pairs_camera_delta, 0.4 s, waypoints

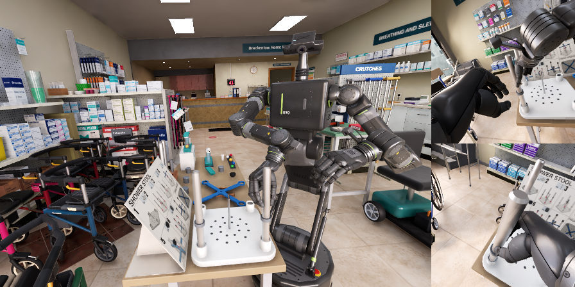R 161 190 624, 10 99 -14, -98 7 -19, 17, tips 16 29 125, 24 62 126, 6 60 125, -10 43 56, -22 42 51. L 325 110 617, -51 78 35, 81 30 51, 11, tips 15 -34 125, 21 -60 125, 4 -60 125, -12 -61 122, -28 -63 110. Base. Camera 552, -4 -96 -26

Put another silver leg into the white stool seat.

R: position x=+0 y=-1 z=-1 grip=+4 thumb thumb_x=+0 thumb_y=-3 thumb_z=+0 index index_x=+0 index_y=+1 index_z=+0 middle middle_x=+0 middle_y=+1 middle_z=+0 ring ring_x=+0 ring_y=+0 ring_z=+0 little little_x=+1 little_y=-1 little_z=+1 | L: position x=+0 y=+0 z=+0 grip=+1 thumb thumb_x=+0 thumb_y=+1 thumb_z=+0 index index_x=+0 index_y=+0 index_z=+0 middle middle_x=+0 middle_y=+0 middle_z=+0 ring ring_x=+0 ring_y=-1 ring_z=+0 little little_x=+0 little_y=+0 little_z=+0 | base forward=+0 left=+0 turn_left=+0.0
